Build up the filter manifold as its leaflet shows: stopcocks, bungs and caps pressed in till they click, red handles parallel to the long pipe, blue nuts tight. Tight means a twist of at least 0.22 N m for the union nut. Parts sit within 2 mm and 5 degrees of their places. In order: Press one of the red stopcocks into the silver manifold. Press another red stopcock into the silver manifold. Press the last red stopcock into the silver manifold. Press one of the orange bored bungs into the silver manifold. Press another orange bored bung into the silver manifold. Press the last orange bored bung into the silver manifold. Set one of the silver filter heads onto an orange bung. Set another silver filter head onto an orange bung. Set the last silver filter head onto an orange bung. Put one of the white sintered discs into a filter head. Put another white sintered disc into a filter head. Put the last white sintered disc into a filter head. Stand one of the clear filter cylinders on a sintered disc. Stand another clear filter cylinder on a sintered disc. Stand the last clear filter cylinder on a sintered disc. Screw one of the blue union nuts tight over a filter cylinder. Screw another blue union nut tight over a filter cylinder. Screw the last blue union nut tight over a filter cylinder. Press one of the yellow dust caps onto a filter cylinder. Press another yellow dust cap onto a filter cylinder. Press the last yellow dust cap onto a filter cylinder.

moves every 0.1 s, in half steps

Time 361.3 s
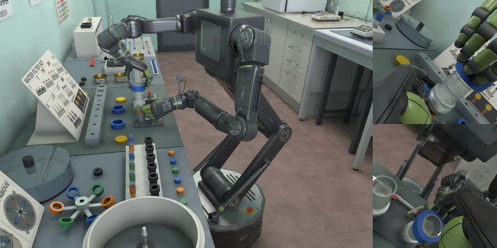C528 R456615550498600500596502527052t514512624i521580626m504578625r488572621l473582609e442569612 L456639550411521541542500591045t515494625i515412625m506457575r490460566l479461560e557637496

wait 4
R503498501
hold
hold
R503502501 Li500503501
R503518501t502521498i499486498m500492499l500499500e500502500 Lt500496500i500507501
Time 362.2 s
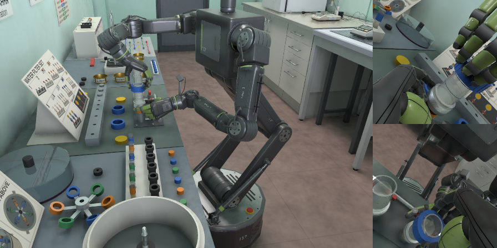C528 R456616550498600500596502527052t514512624i521580626m504578625r488572621l473582609e442569612 L456639550411521541542500591045t515495625i515412625m506457575r490460566l479461560e557637496

R503536501t502520498i499487498 Li500506500
R503548501t502519498m500493499
R503550501500498500500i500488498l500499500 Lt500497500i500504500
R503540501500486500500 Lt500497500i500505500
R503528501500470500500 Lt500497500
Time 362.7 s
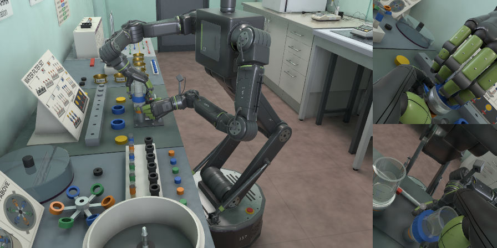C528 R456628550498600501595502532052t515512625i521579625m504578626r488572621l473580609e443575611 L456639550411521541542500591036t515490625i515420626m506457575r490460566l479461560e557637496

R503516501498454501500 Lt500497500i500499500
R503508501500442500500e511482458 Lt500496500
R503506501500436500500t500518497l500499500e512468454 Lt500496500
R501506502500436500500e512460462 Lt500496500
R501508504501438502500 Lt500496500
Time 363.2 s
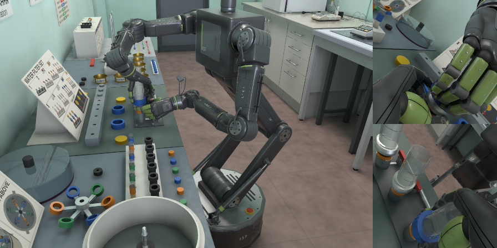C528 R457631550499600499565502576052t516511624i521579625m503577626r488572621l473579609e446569601 L456638550411521541542500591031t515484625i515419626m506457575r490460566l479461560e557636496

R501508504501444502500 Lt500496500
R501508502500454500500e507490483 Lt500498500i500503500m500500499
R501504502500466500500e504488488 Lt500492499i500510499m500500498r500500498l500500498
R501498502501482502500 Lt501486497i501516498m500500497r500500497l501500497
Lt501483496i501517497m500500497
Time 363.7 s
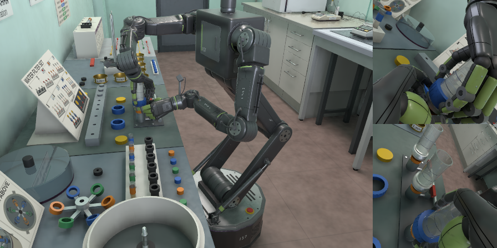C528 R457632550499600499533502594052t515511624i521579625m503578626r488572621l473579609e448567597 L456639550411521541542500591028t515482625i515421625m506456573r490460565l479461558e557637496

Lt501482496i502519497m500500497r500500497l501499497
Lm500500497r500500497
R503500501500508500500t500522497i499487498m501492498l500499500 L503496501m500500497l500500498
R502500499499544498500t501532494i499481497m501490497l500498500 Lm500500497r500500497l500500498
R500500500501584497500t502534493m501489497
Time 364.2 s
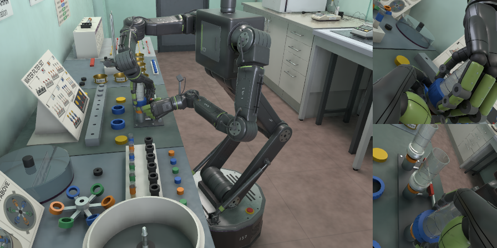C528 R457632550499600499546501589052t514512624i521579625m504578626r488572621l473578609e447568598 L456639550411521541542500591028t515481624i515421625m506456568r490460561l479460555e557637496

R498500501501602497500t503534493i499479497m501487497r500499500l500498500e483520542 Lm500500497r500499497l500499498
R498500501499606498500i499479496l500498500
R501502502499606498500e477510575 Lm500500497r500499498l500499498
R501502502497608499500
R499502503498606501500l500498500e482502595
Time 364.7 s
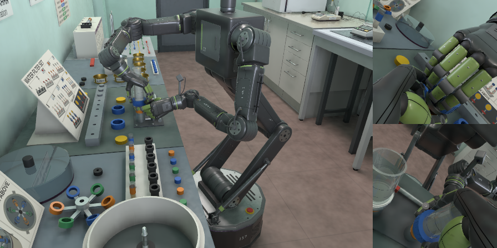C528 R456632549499600500599501511051t514512624i521579625m504578626r488571621l472576609e442571615 L456639550411521541542500591028t514481624i515421625m506456564r490459557l478459552e557636496

R499502503499608498500 Lm500499499r500499499l500499499
R499502503499608498500e494494593
R499502503497604499500l500498500
R499502503497594499500e502472573 Lm500499499r499499499
R499502503498586501500e505452551
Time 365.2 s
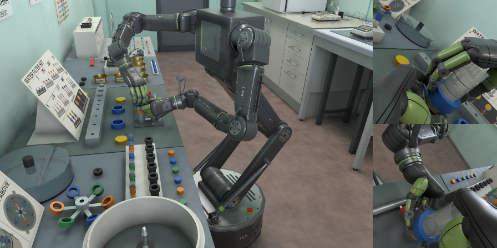C528 R456632550500600500571500430051t513513624i521579625m504578626r488571621l472573609e440567639 L456639550411521541542500591028t514481624i515421625m506455563r490458557l478458551e557637496

R501502502498578501500t504534493l500498500e507442532
R501502502497564499500
R501502502499556498500
R501502502500554500500e503482508
R503502501500554500500
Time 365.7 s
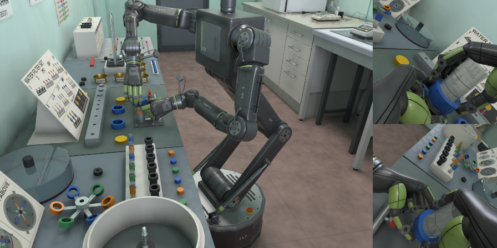C528 R456632550500600501510501400051t514513624i521579625m504578626r488571621l472571609e442555643 L456638550411521541542500591029t514481624i515421625m506455562r490458556l478458551e557637496

R503502503500560500500
R503502503498564501500
R503502501498568501500
R501502502500582500500
R503502501500598500500 Lt504482497r500499500
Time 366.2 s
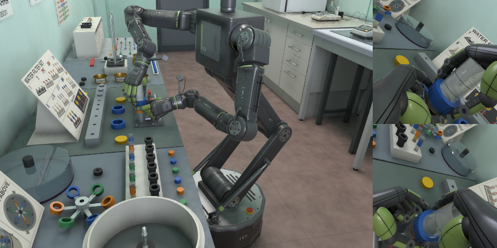C528 R456632550501600500449501414051t514513624i521579625m504578626r488571621l472571609e441562641 L456638550411521541542500591029t514482624i515421625m506455562r490458556l478458551e557637496

R503502501499606503500e495530411
R504502501499608503500
R504502501501608502500t505534492l500501500e507530396
R504502501501606502500e514502394
R504502501501606502500e522470397 Le500500500
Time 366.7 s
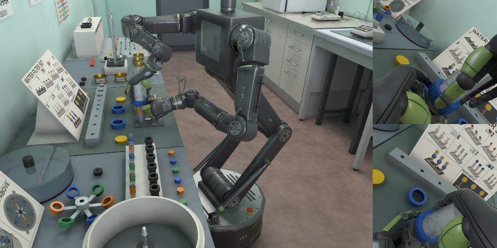C528 R456632551501600499400501497051t514513624i521579625m504578626r488571621l472572609e442568615 L456639550411521541542500591029t514482624i515422625m506455562r490457556l478458551e557637496

R504502501501608502500e526462409
R503502501501608502500e530462420
R503500501500600500500e530456435
R503500501500562500500
R503500501501522502500
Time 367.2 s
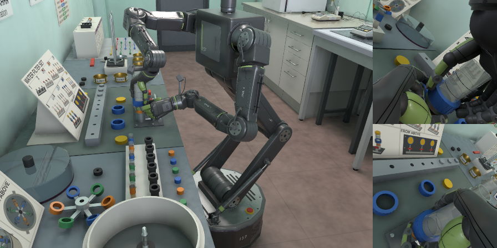C528 R457632550500600500433500574051t515513624i521580625m504578626r488571621l472572609e448558597 L456639550411521541542500591029t515482624i515422625m506455562r490457556l478458551e557637496

Re504498492
R501500502
hold
Rt503526495i499484497m500490497
Rt501509499i500494499m500496499
Rt500499500i500501500m500501500r500501500l500501500
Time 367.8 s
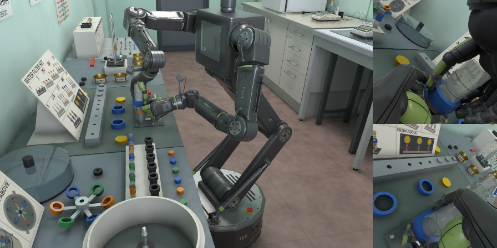C528 R457632550500600500434500575053t514512624i521580625m503578626r488571621l472572609e448558597 L456639550411521541542500591029t515482624i515422625m506455562r490457556l478458551e557637496

Rt500497500i500503500m501503500r500504500l500504500
Rt500495500i500505500m501505500r500506500l500506500
R503500501t501492500i500510500m500511499r500515500l501515500
Rt501494500i500507500m500508499r500514500
Rt501498500i500502500m500504499
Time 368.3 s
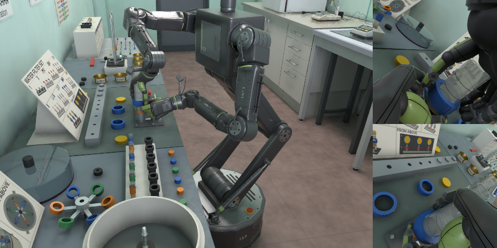C528 R456633550499600500434499576071t515504624i521590625m504589625r488586621l473588609e449558596 L456639550411521541542500591029t514482624i515422625m506455562r490457556l478458551e557637496

Rt500501500
Rt500502500m500499500l500501500e496514506
Rl500501500e492532509
Rl499502500e492538509
R501500502e494530508 Le499500496
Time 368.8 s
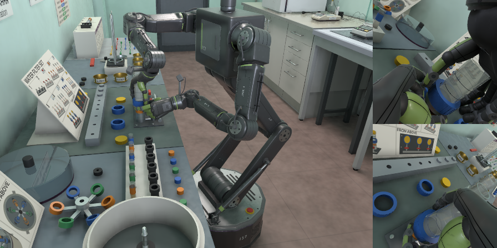C528 R457632550500600500434500575068t515505624i521588625m504588625r488588621l472590609e447563598 L456638550411521541542500591029t514482624i515422625m506455562r490457556l478458551e557636496

R501500502500496500500e496518508
R501500502500460500500
R501498502500418500500l500501500
R499498503500400500500
R499498503500396500500e484462558
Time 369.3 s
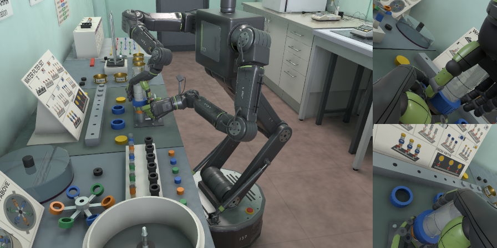C528 R456633550500600500406500534068t515505624i521588625m504588625r488588621l472590609e445561605 L456639550411521541542500591029t515482624i515422625m506455562r490457556l478458551e556637496

R501498502500394500500
R501498502500396500500e486470583
R500498500500396500500
R500498500500396500500e493478597
R498500501500396500500
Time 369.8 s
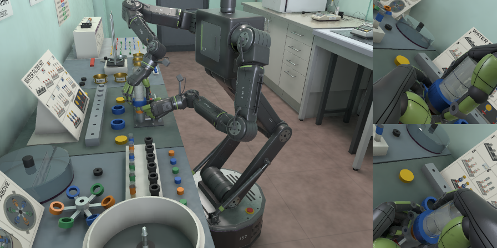C528 R456632550500600500428500430067t515506624i521588625m504588625r488588621l472590609e441553628 L456638550411521541542500591029t515482624i515422625m506455562r490457556l478458551e557637496

R498500501500396500500e507472576
R500500500499408498500
R502498499501422497500
R504498499499430498500e524420464
R503500497499452498500
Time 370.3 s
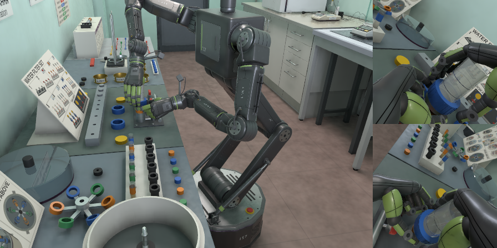C528 R456633550501600500498500400067t515506624i520588625m504588625r488588621l472590609e445539634 L456638550411521541542500591029t515482624i515422625m506455562r490457556l478458551e557637496

R499498496498476501500
R495498498499484503500e512476475
R498498501501484502500e497508503
R503498501500484500500e483534525
R504500501500484500500
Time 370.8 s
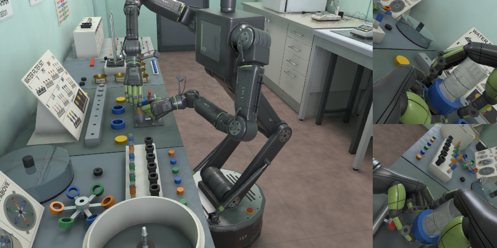C528 R456632550500600500514500401067t515506624i521587625m504588625r488588621l472590609e447534631 L456638550411521541542500591029t515482624i515422625m506455562r490457556l478458551e557637496

R503500501500482500500i501501500
R503500501500482500500
R501498502500484500500
R503498501501484502500
R503500501501484502500
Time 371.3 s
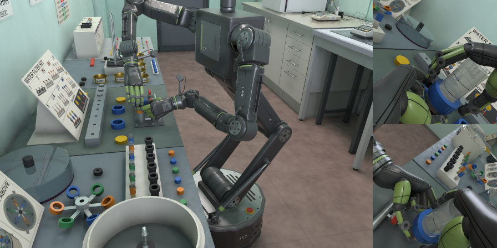C528 R456632550500600500530500405067t515506624i522588625m504588625r488588621l472590609e443546638 L456638550411521541542500591029t515482624i515422625m506455562r490457556l478458551e557636496

R502500499502484499500
R502500499502478499500
R503500501500452500500i499500500
R503500501500428500500e490566482
R503500501500412500500
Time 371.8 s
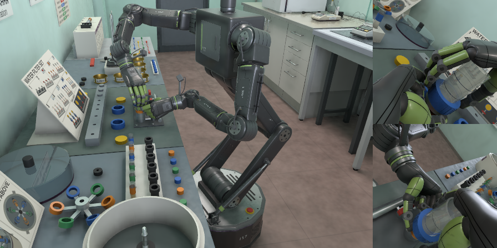C528 R456632550500600500562500421067t515506624i521588625m504587625r488588621l472590609e441559638 L456639550411521541542500591029t514482624i515422625m506455562r490457556l478458551e557636496

R504500499500400500500e496536425
R506500498501396502500
R508500499503394501500
R504498501503394501500e514510400
R504498501503394501500
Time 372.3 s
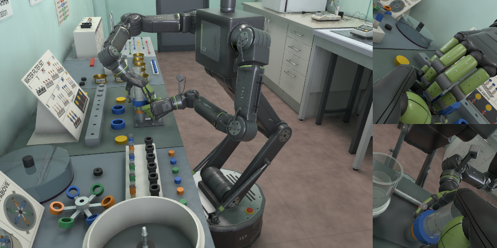C528 R456632550501600500598499518067t515506624i521588625m504588625r488588621l472590609e442566616 L456639550411521541542500591029t515482624i515422625m506455562r490457556l478458551e557637496

R504498499501394502500e524498411
R503498501501394502500
R501496502501396504500e525488437
R503496501501394504500e524482445
R503498501501422502500
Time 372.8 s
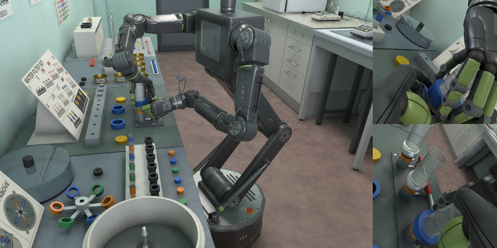C528 R457632550501600500540500592067t515506624i521588625m504588625r488588621l472590609e448564597 L456638550411521541542500591029t515482624i515422625m506455562r490457556l478458551e557636496

R501498502503466501500
R499498503
hold
Rt500501500i500499500m500499500r500498500l500499500
Rt500505500i500495500m500495500r500495500l500495500
R503496501r500495500l500495500
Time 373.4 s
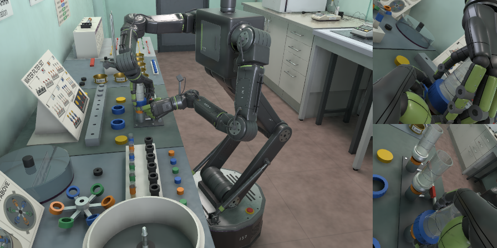C528 R457632550500600501533499594065t515507624i521587625m504586625r488586621l472588609e449564595 L456638550411521541542500591029t515482624i515422625m506455562r490457556l478458551e557636496

R503494501498500501500t500505500i500495500m500495500r500495500l500495500
Rt500504500i500495500m500495500r500495500l500495500
R501498502t500504500i500495500m500495500r500495500l500494500
Rt500499500i501500500m500495500r500495500l500495500
Rt500501500i501500500m499500500r500496500
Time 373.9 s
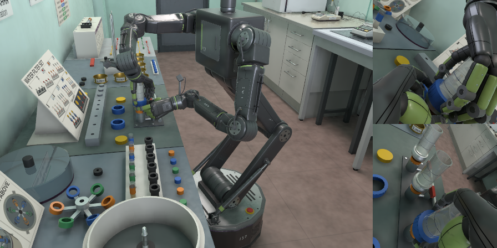C528 R457632550500600500533500594055t515511624i521582625m504579625r488578621l472579609e448563596 L456638550411521541542500591029t515482624i515422625m506455562r490457556l478458551e557636496

Rt500514499i500493500m500498500
R501498502500528500500t501528495i499486498m500494498l500499500e498500505
R501498502500572500500t502534492i499482497m501491498
R501498502500596500500t503532493m501490498e481514538
R501498502500604500500t504533492i499479496m501488497r500497500l500498500
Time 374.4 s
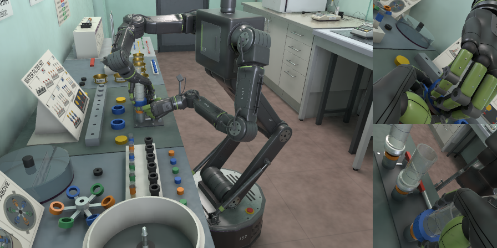C528 R457632550500600500570500571051t514514624i521581625m504580625r488576621l472578609e446565600 L456638550411521541542500591029t515482624i515422625m506455562r490457556l478458551e557637496

R501500502498606501500e473508570
R501500502497606499500
R501498502497608499500i499480497m500488498e479498592 Le498502501
R499500503498606501500
R501498502498606501500e490486594 Le498504501
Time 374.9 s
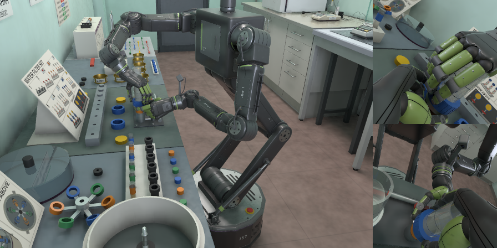C528 R456632550499600501598501478051t514514624i521581625m504580625r488573621l472576609e440565623 L456639550411521541542500591029t515482624i515422625m506455562r490457556l478458551e557636496

R501498502497606499500
R501498502497600499500e504462573
R500500500498590501500
R500498500498580501500
R502498499497556499500
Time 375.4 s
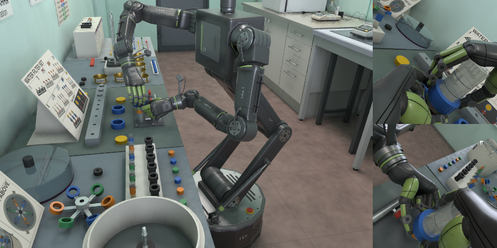C528 R456632550500600501549501413051t515514624i521581625m504579625r488573621l472576609e442553640 L456639550411521541542500591029t515482624i515421625m506455562r490457556l478458551e557637496

R504498499497530499500e508460491
R504498499500520500500
R502498499500520500500
R502498499500520500500
R503498497500520500500
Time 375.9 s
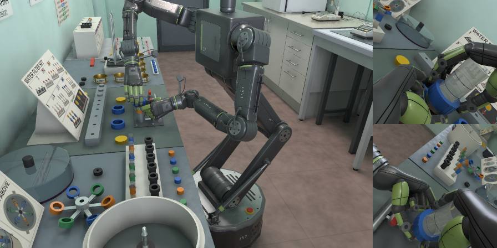C528 R455632550500600500521500402051t515514624i521581625m504579626r488573621l472576609e444542637 L456639550411521541542500591029t515481624i515421625m506455562r490457556l478458551e557637496

R501498497499520503500
R499498498499520503500e523442456
R506498498500518500500e514470474
R506498500499518498500
R504500501499530498500
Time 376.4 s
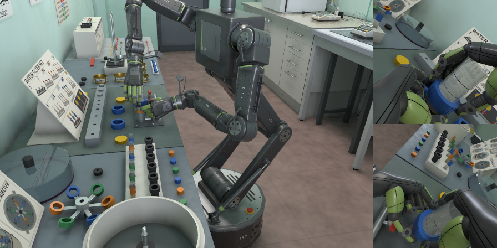C528 R456632550500600500503500400051t514514624i521581626m504579626r488573621l472576609e447533631 L456638550411521541542500591028t515481624i515421625m506455562r490457556l478458551e557637496

R499500503500552500500
R497500503501568502500
R498498501499580503500
R500498500498594501500e488548464
R502498499498604501500
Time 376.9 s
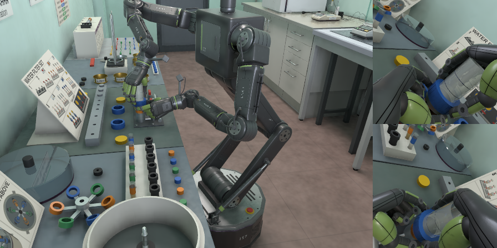C528 R456632551501600500441501420051t514514624i521581626m504579626r488573621l472576609e441552635 L456638550411521541542500591028t515481624i515421625m506455562r490457556l478458551e557637496

R502498499501608502500e497526406
R503500501501608502500t505533492
R503498501501606502500e514514398
R503498501501606502500e520514404
R503498501501608502500
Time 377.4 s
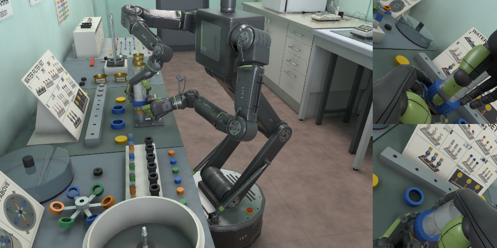C528 R456632550500600499400500508051t515514624i521581626m504579626r488573621l472576609e443558610 L456639550411521541542500591028t515481624i515421625m506455562r490457556l478458551e557637496

R503500501502606499500e520526434
R503498501502606499500e527484436 Lt501483497
R503498501502582499500e525470449
R503498501502540499500
hold
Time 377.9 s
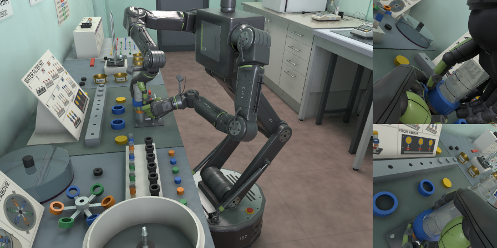C528 R456632550500600500433500574051t515514624i521581626m503579626r488573621l472576609e449557596 L456638550411521541542500591029t514482624i515421625m506455562r490457556l478458551e557636496

R501498504500502500500
hold
hold
Rt501517498i500490499m500494499
Rt499500500i500499500m500499500
Rt500498500i500502500m500502500r500502500l500502500
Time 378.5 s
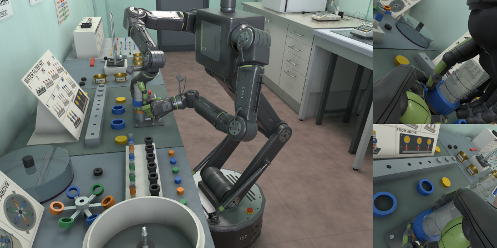C528 R457632550500600500435500576052t515513624i521581626m503579626r488573621l472576609e449557596 L456638550411521541542500591029t514482624i515421625m506455562r490457556l478458551e557636496

Rt500497500i500504500m500505500r500505500l500505500
Rt501491500i500510500m500510500r500515500l500513500
Rm500508500l500512500
Rt500495500i500502500m501504500
Rt499500500
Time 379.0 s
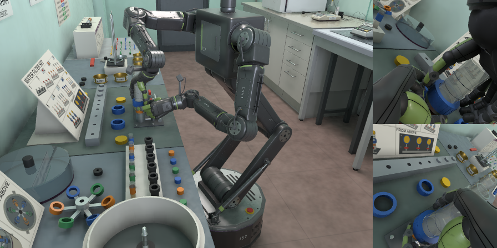C528 R456632550500600500435500576071t516503625i521591626m503588626r488588621l472590609e449557596 L456638550411521541542500591029t514482624i515421625m506455562r490457556l478458551e557637496

Rt499502500e498510501
Re492532509
Re491546511
Rt500501500e491550511
Re496542508
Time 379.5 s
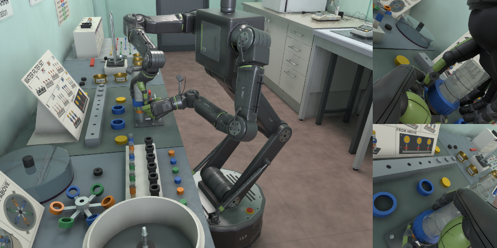C528 R456632550500600500435500576068t515505625i521588626m504588626r488588621l472590609e447566599 L456639550411521541542500591029t514482624i515422625m506455562r490457556l478458551e557637496

hold
R503498501500486500500e500484500
R501498502500446500500e494458515
R499498503500412500500 Lt503482496
R499498503500398500500e485462549
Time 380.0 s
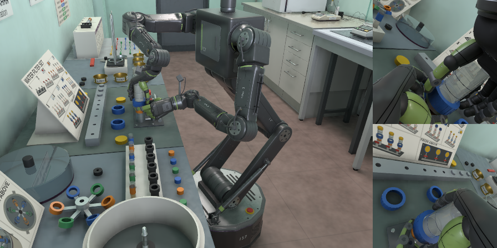C528 R456633550500600500416500555068t515506625i521588626m504588626r488588621l472590609e445562603 L456639550411521541542500591029t515482625i515422625m506455562r490457556l478458551e557637496

R499496503500396500500
R501498502500394500500e482468578
R500498500500396500500
R500498500500396500500e490476594
R500498500500398500500
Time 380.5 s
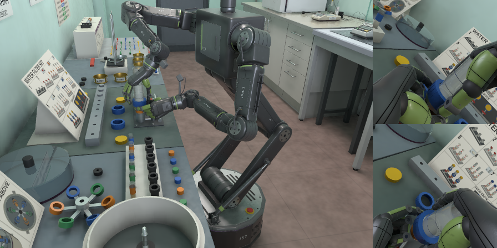C528 R456632550500600500414500449068t515506625i521588626m504588626r488588621l472590609e441553624 L456639550411521541542500591029t515482624i515421625m506455562r490457556l478458551e557636496

R500498500500396500500e503478588
R500498500499398498500
R500498500499414498500e512458534
R499498498499424498500
R503496497499436498500
